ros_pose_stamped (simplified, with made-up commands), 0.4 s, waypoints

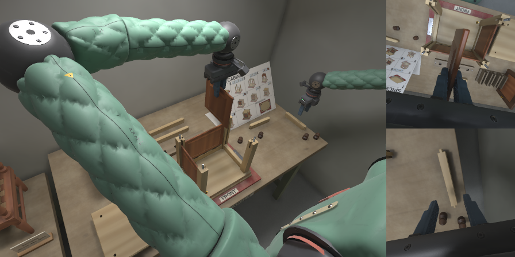R 599 -677 111, 0 0 -100, 1 -100 0, 46. L 638 -70 469, 0 0 -100, -1 100 0, 12. Base. Camera 128 362 998, 57 -36 -74, -53 -85 1
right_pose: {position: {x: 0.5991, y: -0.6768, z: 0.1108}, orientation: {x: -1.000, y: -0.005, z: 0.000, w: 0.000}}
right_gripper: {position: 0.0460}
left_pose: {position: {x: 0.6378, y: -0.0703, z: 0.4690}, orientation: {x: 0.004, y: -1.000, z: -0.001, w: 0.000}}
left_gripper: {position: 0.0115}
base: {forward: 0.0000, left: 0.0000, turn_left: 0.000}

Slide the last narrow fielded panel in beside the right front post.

right_pose: {position: {x: 0.5989, y: -0.6771, z: 0.1110}, orientation: {x: -1.000, y: -0.005, z: 0.000, w: 0.000}}
left_pose: {position: {x: 0.5914, y: -0.1530, z: 0.4570}, orientation: {x: 0.003, y: -1.000, z: 0.000, w: 0.000}}
left_gripper: {position: 0.0000}
